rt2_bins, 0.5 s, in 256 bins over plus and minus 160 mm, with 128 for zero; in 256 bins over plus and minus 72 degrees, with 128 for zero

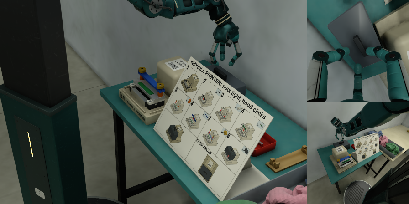R 561 -278 170, 0 0 -100, -10 100 0, 44, tips 0 -30 152, 26 15 153, -26 15 153. Base. Camera -841 -956 994, 68 49 -55, 59 -81 0

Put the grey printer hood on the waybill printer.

0 128 129 107 128 128 128 179 128 128 128 128 128 128 128 128 128 128 128 128
